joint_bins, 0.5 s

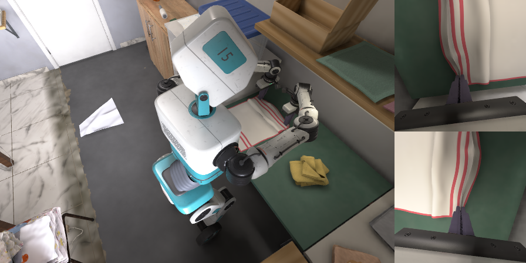R joints 92 8 -110 50 105 -76 -42, 598 -92 453, 0 0 -100, 99 -13 0, 2. L joints 86 6 -97 39 87 -85 -64, 627 142 454, 3 13 -99, -99 13 -1, 2. Torso joints 287. Base. Camera -238 -435 1452, 32 49 -81, 81 -58 -4

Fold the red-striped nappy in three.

135 133 131 138 126 125 132 0 134 131 130 135 127 124 131 0 128 128 128 128
